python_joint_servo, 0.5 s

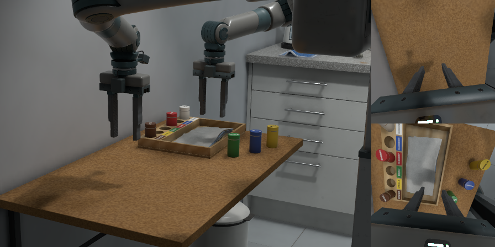R joints 60 50 -86 118 63 -82 -23, 483 -244 885, 1 0 -100, -100 -4 -1, 58. L joints 82 37 -109 107 76 -69 -14, 548 181 906, 0 0 -100, -100 -4 0, 58. Torso joints 838. Base. Camera -316 1546 1365, 43 -86 -26, -89 -45 1
right.servo_j([1.048, 0.866, -1.503, 2.062, 1.104, -1.436, -0.394])
right.gripper.move(0.058)
left.servo_j([1.434, 0.646, -1.905, 1.868, 1.333, -1.208, -0.250])
left.gripper.move(0.058)
torso.move(0.838)
base.move(0.000, 0.000, 0.000)

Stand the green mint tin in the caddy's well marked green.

right.servo_j([0.967, 0.841, -1.563, 2.267, 0.972, -1.492, -0.163])
left.servo_j([1.435, 0.646, -1.905, 1.868, 1.334, -1.208, -0.250])
